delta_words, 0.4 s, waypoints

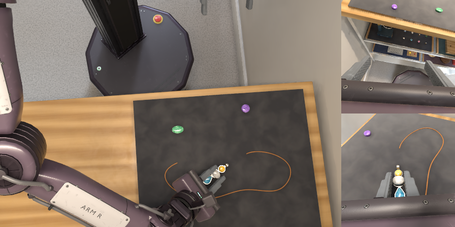R 132 797 -55, 63 63 45, 58 0 -81, 23. L 157 732 375, 7 73 -68, -98 -7 -17, 110. Base. Camera 840, 2 99 13, 100 -2 0

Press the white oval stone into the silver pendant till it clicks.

R down 11 tipaway 0 close 23 L right 0 B500500500
